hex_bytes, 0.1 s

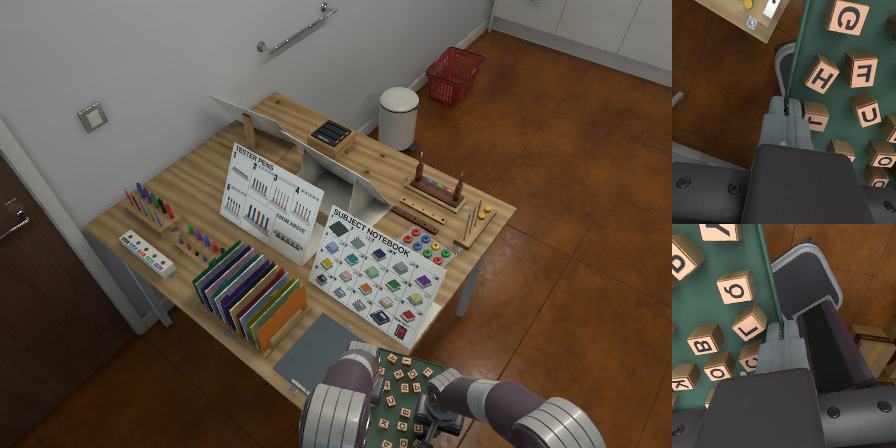R 178 1104 325, -1 100 0, 95 1 -32, 3. L 23 1102 388, 0 100 1, 95 0 -32, 3. Base. Camera 1420, -2 77 64, 100 3 0

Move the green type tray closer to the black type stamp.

806805801800800800FFF806805801800800800FFF7F7688883
